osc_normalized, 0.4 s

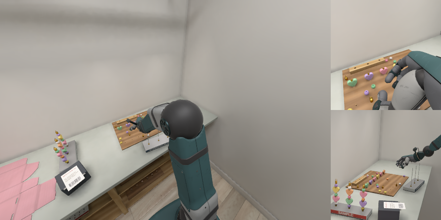R 637 98 176, 43 56 -71, 80 -60 0, 10, tips 18 29 107, 18 65 107, 6 44 74. Base. Camera 19 135 717, 74 -35 -57, -43 -90 0

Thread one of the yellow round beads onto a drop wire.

[0.000, 0.000, 0.000, 0.000, 0.000, 0.000, 0.78, 0.000, 0.000, 0.000, 0.000, 0.000, 0.000, 0.000, 0.000, 0.000, 0.183, 0.000, 0.000]
